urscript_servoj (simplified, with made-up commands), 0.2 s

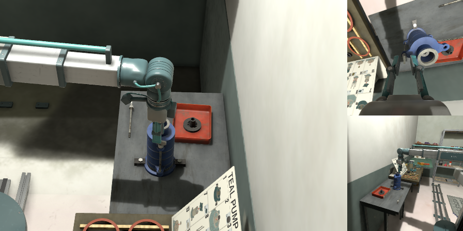R joints 5 89 120 120 -1 -89 7, 748 -60 178, 0 -2 -100, 19 98 -2, 26. Torso joints 706. Base. Camera 745 -977 1252, 3 68 -73, 100 0 4
servoj([0.0789, 1.5560, 0.120, 0.120, -0.0230, -1.5533, 0.1175])
rq_move(186)
set_torso([0.706])
set_base([0.000, 0.000, 0.0000])

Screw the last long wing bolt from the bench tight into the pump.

servoj([0.0082, 1.5732, 0.103, 0.103, -0.1270, -1.5718, 0.0095])
